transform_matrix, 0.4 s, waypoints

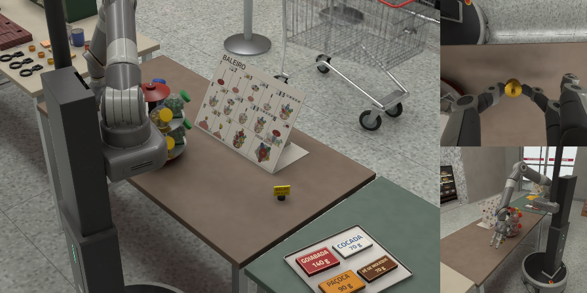R 158 576 78, 0 4 -100, -16 99 4, 28, tips 0 -28 175, 30 105 172, 0 24 177, -30 106 171. Base. Camera -460 -1587 1493, 38 72 -58, 88 -47 -1
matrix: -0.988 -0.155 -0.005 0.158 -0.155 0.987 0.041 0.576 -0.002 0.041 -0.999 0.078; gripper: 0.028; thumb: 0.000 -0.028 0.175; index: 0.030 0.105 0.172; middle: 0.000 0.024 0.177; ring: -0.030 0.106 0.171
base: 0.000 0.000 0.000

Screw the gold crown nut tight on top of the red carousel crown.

matrix: -0.987 -0.158 -0.008 0.165 -0.158 0.987 0.034 0.574 0.003 0.034 -0.999 0.183; gripper: 0.013; thumb: 0.000 -0.005 0.166; index: 0.030 0.108 0.170; middle: 0.000 -0.010 0.162; ring: -0.030 0.099 0.175
base: 0.000 0.000 0.001
